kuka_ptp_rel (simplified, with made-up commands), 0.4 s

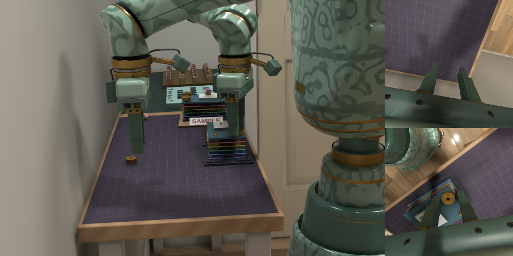R joints 85 -9 -100 90 108 -98 161, 338 123 74, 0 0 -100, 50 87 0, 33. L joints 103 41 -113 83 121 -84 57, 551 270 112, 0 -1 -100, 14 99 -1, 36. Torso joints 319. Base. Camera 589 1147 406, -15 -94 -30, -98 17 -5

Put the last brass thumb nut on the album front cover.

R: PTP_REL {A1 1.78, A2 9.54, A3 3.45, A4 8.21, A5 2.46, A6 -3.74, A7 -13.87}
R: GRIP(39.7)
L: PTP_REL {A1 -0.31, A2 -8.42, A3 0.41, A4 -1.42, A5 0.56, A6 0.19, A7 6.81}
SET_torso({t1 -0.8})
